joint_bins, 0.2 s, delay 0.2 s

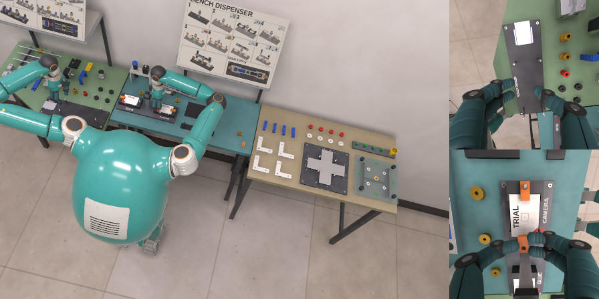R joints 112 41 -70 100 -88 94 80, 468 -9 859, -2 0 -100, -100 -6 2, 11, tips 0 -16 129, 12 12 130, -12 13 130. L joints 109 128 -71 133 -67 89 21, 314 406 948, 0 0 -100, 98 -18 0, 30, tips 0 24 146, 12 -23 146, -12 -23 146. Torso joints 373. Base. Camera -600 -367 2462, 49 -1 -87, 21 -97 13

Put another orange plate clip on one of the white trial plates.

128 127 128 127 128 128 129 15 128 128 128 128 128 128 128 128 128 128 128 128 128 128 128 128 60 128 128 128 128 128 128 128 128 128 128 128 128 128
